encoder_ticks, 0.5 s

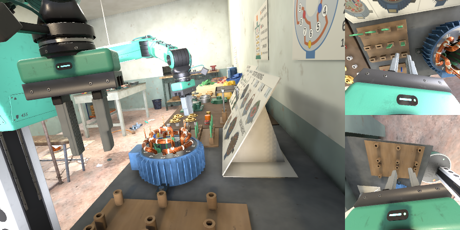R joints 104 60 -101 105 -83 89 -61, 568 -342 1033, 1 0 -100, -96 -26 -1, 32. L joints 99 39 -109 99 92 -72 39, 618 190 942, 8 -3 -100, -34 -94 1, 21. Torso joints 634. Base. Camera 749 -571 1122, -25 94 -23, 97 22 -13
3232,2728,901,3239,1100,3060,1353,32,3179,2496,805,3171,3100,1231,2487,21,634,0,0,2048

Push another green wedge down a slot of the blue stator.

3231,2728,900,3239,1099,3060,1353,32,3156,2542,774,3173,3026,1281,2679,21,635,0,0,2048
